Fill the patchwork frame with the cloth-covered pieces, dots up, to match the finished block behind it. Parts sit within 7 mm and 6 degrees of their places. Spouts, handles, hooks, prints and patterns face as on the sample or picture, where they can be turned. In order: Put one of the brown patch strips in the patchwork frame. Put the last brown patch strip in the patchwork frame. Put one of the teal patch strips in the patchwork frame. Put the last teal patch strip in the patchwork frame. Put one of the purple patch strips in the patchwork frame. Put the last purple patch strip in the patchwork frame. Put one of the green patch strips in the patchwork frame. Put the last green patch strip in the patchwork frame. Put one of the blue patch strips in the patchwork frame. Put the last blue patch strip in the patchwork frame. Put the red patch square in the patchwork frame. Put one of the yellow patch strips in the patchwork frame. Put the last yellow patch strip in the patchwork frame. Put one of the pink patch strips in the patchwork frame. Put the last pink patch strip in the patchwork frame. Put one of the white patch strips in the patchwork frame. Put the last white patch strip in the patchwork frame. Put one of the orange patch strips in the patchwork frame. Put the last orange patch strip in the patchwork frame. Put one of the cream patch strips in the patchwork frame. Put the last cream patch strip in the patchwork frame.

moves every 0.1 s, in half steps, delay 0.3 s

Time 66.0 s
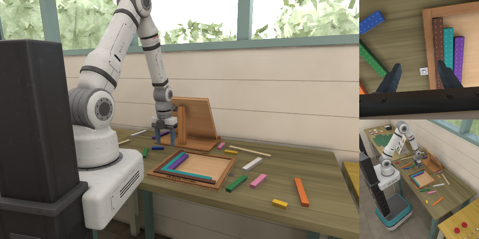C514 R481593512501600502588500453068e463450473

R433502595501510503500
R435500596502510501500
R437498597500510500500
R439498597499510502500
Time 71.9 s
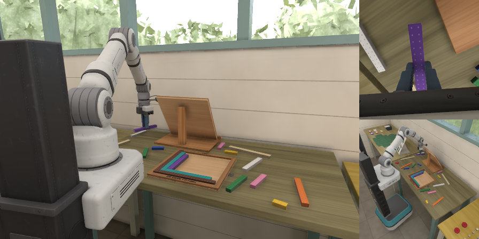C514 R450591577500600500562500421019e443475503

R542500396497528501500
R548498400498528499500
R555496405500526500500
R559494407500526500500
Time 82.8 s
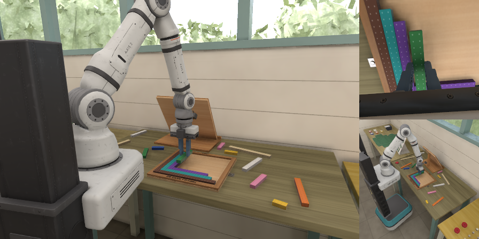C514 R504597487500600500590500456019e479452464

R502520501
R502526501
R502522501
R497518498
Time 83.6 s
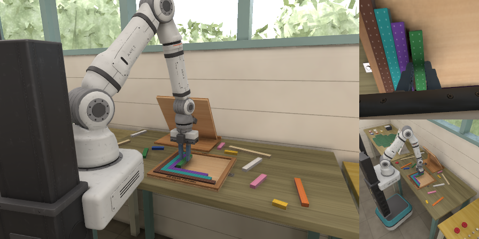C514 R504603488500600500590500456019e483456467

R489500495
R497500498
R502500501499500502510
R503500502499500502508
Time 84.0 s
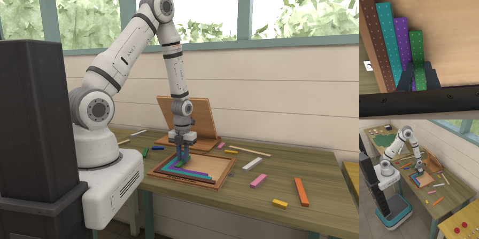C514 R502604487500600500590500456019e482456468

R502500501
hold
hold
hold
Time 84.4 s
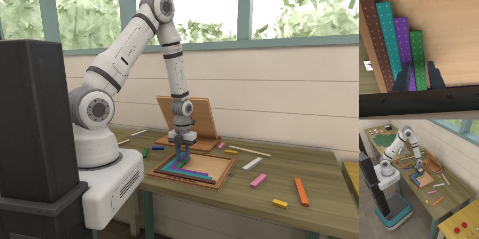C514 R502604487499600499590500457029e482456468

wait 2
R491480506500496500500
R480462516500490500507
R459460531501484498500
R443472545500482500500
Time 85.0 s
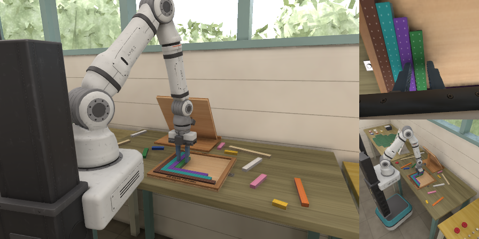C514 R502604487499600499590500457027e482456468

R428482559500480500500
R419488569500480500500
R410492571500480500500
R409498573502480501500
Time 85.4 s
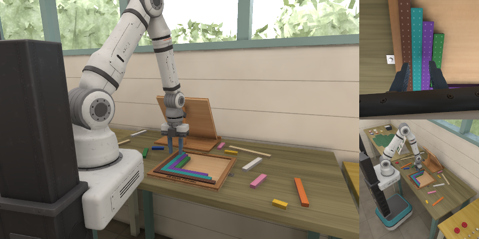C514 R493596494500600499594500467034e474451468

R412500572501480503500
R413500571501480503500
R422494564500480500500
R433490555500480500500
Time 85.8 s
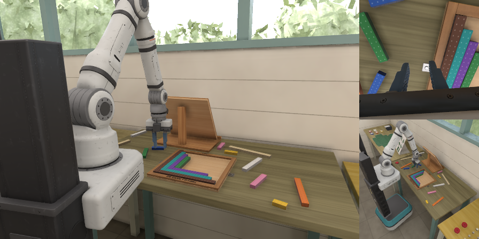C514 R474595509500600500598500481034e461451475

R453490537502482501500
R472494522502488501500
R488496511
R495500504499498502500
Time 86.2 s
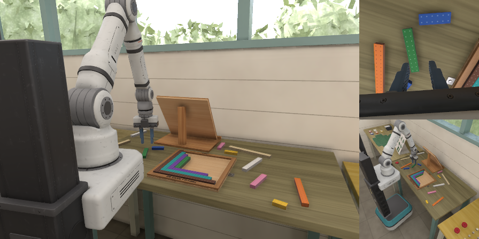C514 R459594521501600499600499496034e450452481

hold
hold
R501512498
R501526498
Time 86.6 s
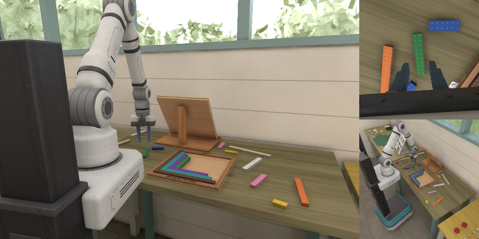C514 R457593524500600499600500500034e448452482

R502542501
R500548500
R500546500
R500536500
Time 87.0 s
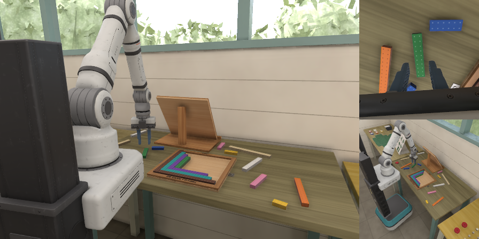C514 R457596523500600499600500500034e448454484

R500522500
R500512500
hold
hold
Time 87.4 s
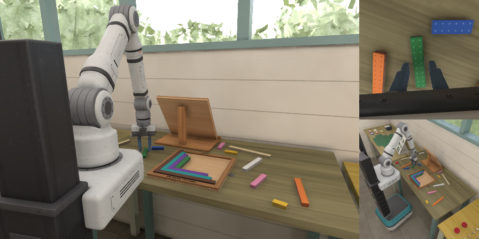C514 R457606523500600499600500500034e450460490

R500500500501500498466
hold
R500500500500500500500
hold
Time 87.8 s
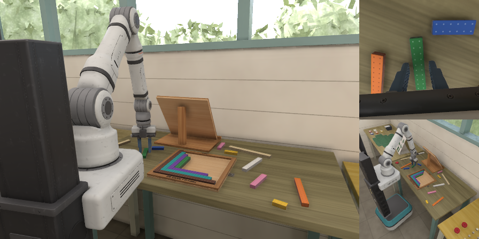C514 R457607523500600499600500500034e450461491

hold
hold
hold
hold
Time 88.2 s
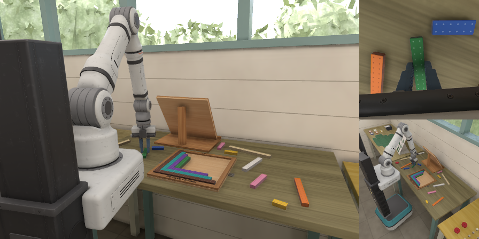C514 R457607523500600499600500500019e450461491

R500488500
R500476500500502500500
R503466495500508500500
R509464489500518500500
R518464483500528500500
R526466474500536500500
R533474466500538500500
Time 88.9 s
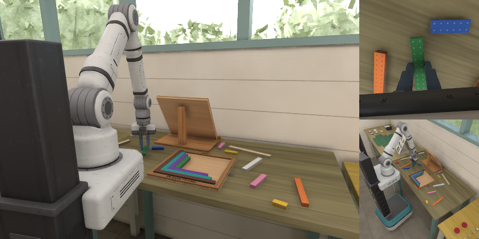C514 R457603523500600499600500497019e449458488

R539484461500540500500
R542492460500540500500
R543498458500540500500
R542500460500538500500
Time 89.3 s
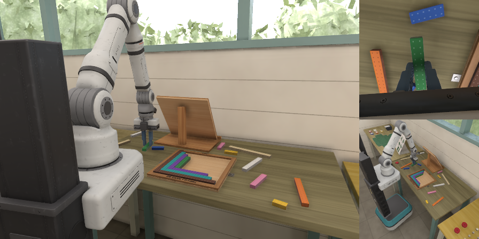C514 R462596518500600500597500474019e452453481

R542500460500538500500
R542498460498540499500
R541500457498540499500
R541500457500538500500
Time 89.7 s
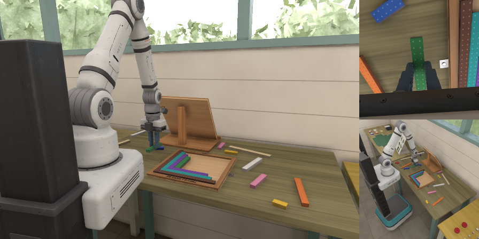C514 R469595511500600500587500451019e457451477

R542500460500538500500
R542500460500540500500
R542500460498540499500
R542498460498538499500
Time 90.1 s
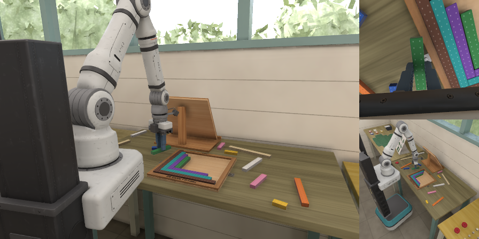C514 R479595501500600500567500426019e463450472

R540498459500538500500
R541500457500540500500
R541500457500540500500
R542500460498538499500
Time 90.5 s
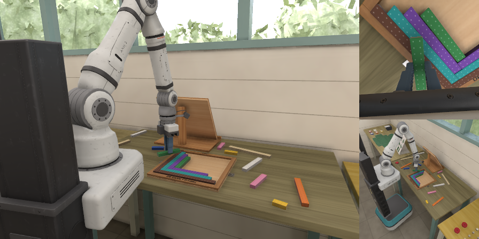C514 R488595493500600499544500410019e469449468

R542500460498538499500
R542500460500538500500
R541500457500540500500
R541500457500540500500
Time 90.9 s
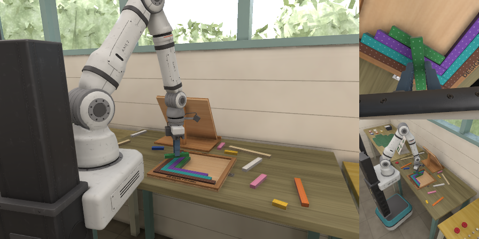C514 R496595485499600500516500401019e475449462

R540504459498540499500
R537506464498538499500
R531506470500538500500
R523506479501532498500
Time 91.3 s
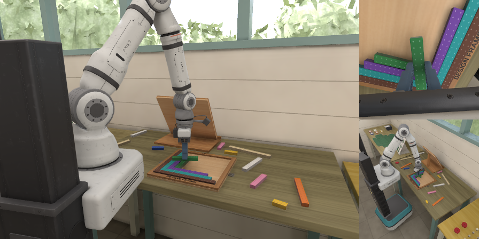C514 R504595477499600500491500400019e481449456

R513506487501524498500
R506502494498512499500
hold
R500500500500500500500
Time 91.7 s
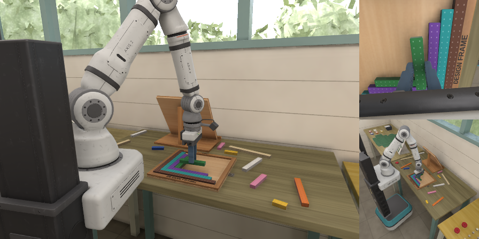C514 R512597470499600500462500408019e485450453

hold
R500500500
R500500500
R500508500
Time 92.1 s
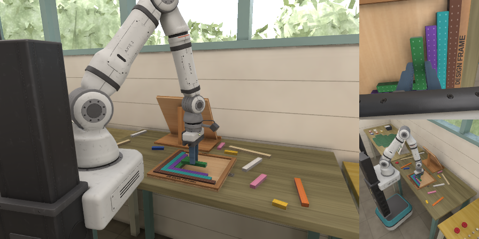C514 R512597469500600499457499410019e486451453

R498520499
R499524502
R499524502
R498518499
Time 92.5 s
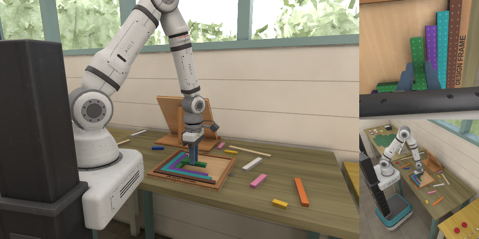C514 R512598469500600500457500410019e487451453

R497514498
R492508497
R488502497
R487500494
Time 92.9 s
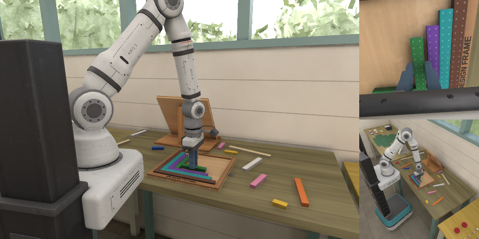C514 R512603469500600500457500410019e490454455

R490500496
R497500498
R502500501499500502510
R502500501500500500508
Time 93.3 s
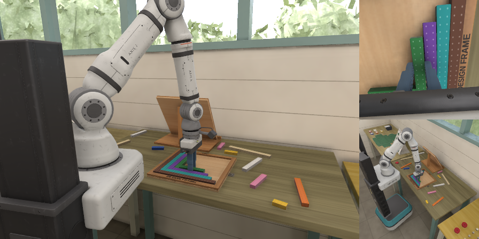C514 R510604468500600500457500410019e490455456

R502500501500500500500
hold
hold
hold
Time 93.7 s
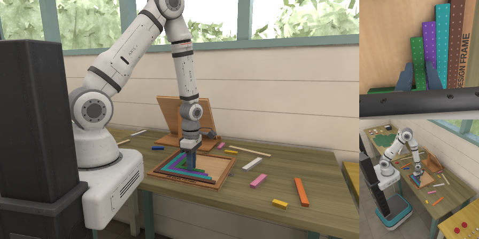C514 R510604468500600500457499410023e490455456

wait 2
R492480505500492500500
R482462514500482500507
R462460526500470500500
R446472537500462500500
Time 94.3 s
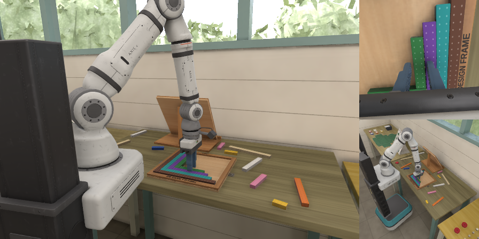C514 R510604468500600500457500410027e490455456

R432482547500460500500
R420488552500460500500
R413494552500460500500
R409498547502460501500
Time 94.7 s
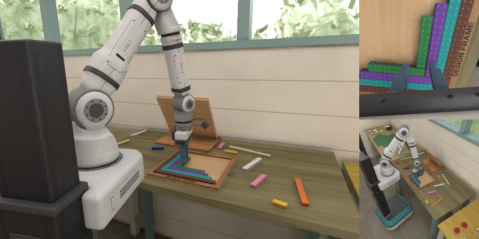C514 R501596474500600500478500402034e481449456

R409500544502458501500
R407500539499458502500
R406500537499460502500
R403500534502460501500
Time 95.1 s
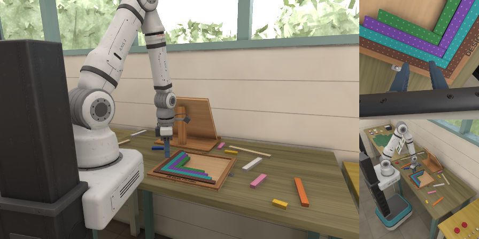C514 R483595485500600500507500400034e469447464

R402498528502460501500
R404496525500460500500
R412492520499460502500
R423492513501460503500
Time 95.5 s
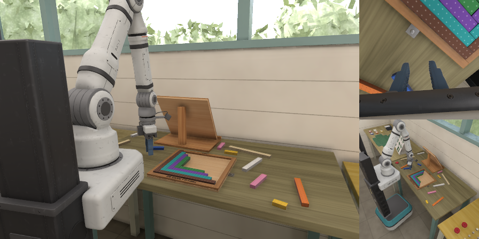C514 R464595492500600500537500407034e457446470

R445492508501468503500
R466494505500476500500
R483498504500486500500
hold
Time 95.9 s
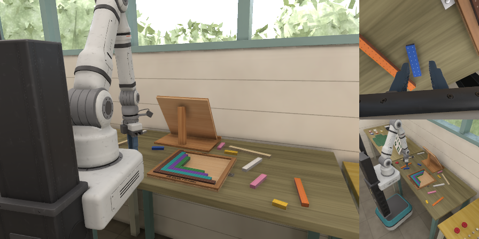C514 R448594495500600499559499419034e444445472

R500500500
hold
R500502500
R500512500
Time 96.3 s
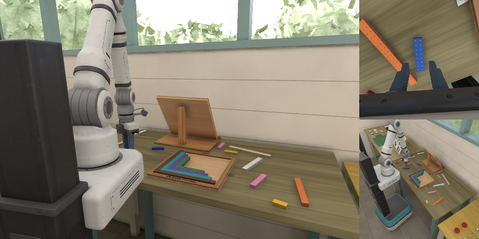C514 R443593496500600500568499427034e441445472

R500526500
R500540500
R500550500
R500546500
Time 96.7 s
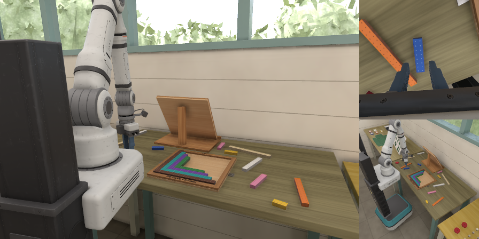C514 R444595496500600500568500426034e441445473

R500536500
R500522500
R500512500
hold
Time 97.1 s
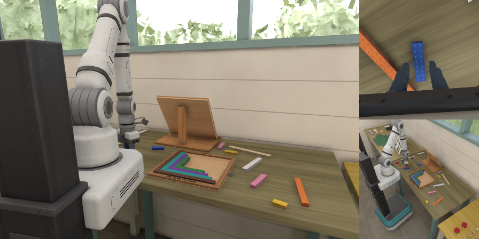C514 R444604496500600499568499427034e442453483

hold
R500500500500500500466
hold
hold
R501500498
